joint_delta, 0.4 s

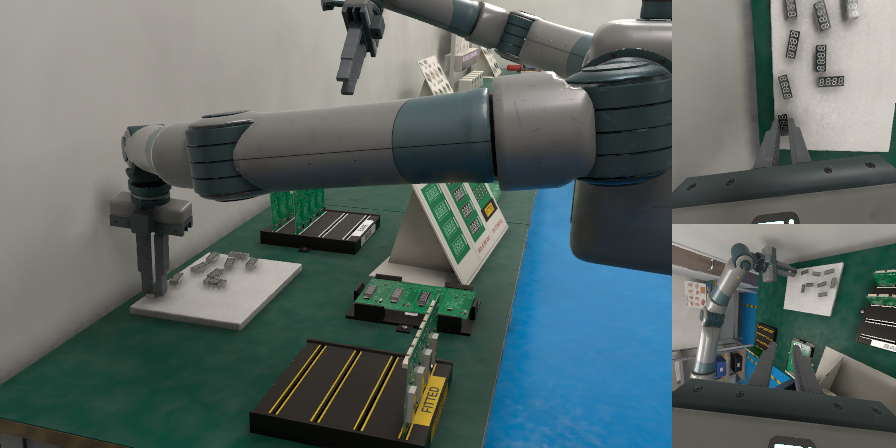R joints 98 52 -78 84 -47 87 30, 616 -235 368, -11 70 -71, 11 -70 -71, 30. L joints 82 14 -92 50 -94 74 143, 811 121 34, 11 -8 -99, -95 -28 -8, 15. Torso joints 666. Base. Camera 6 987 516, 44 -85 -30, -89 -46 1

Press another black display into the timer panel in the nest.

R500500500501500500500500 L521527505567511524452485 B500500500
